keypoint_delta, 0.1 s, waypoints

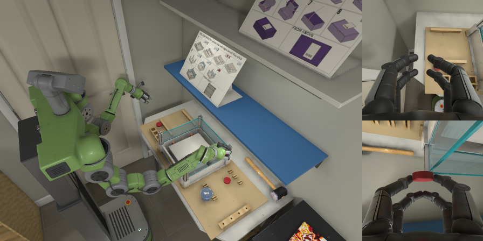R 262 1017 787, 61 57 55, -68 2 74, 37, tips 18 -25 146, 18 28 147, -18 6 140, -18 -6 140. L -251 1011 1260, 55 77 33, 52 0 -86, 18, tips 18 17 147, 18 -17 147, -18 -17 146, -18 17 146. Base. Camera 1240, 0 70 71, 100 0 0

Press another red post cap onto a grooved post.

R472472587482504521499502495t500510497i500483495m500506502r500494502 L500500501502500494498500502t500500499i500500500m500500500r500501500 B500500500
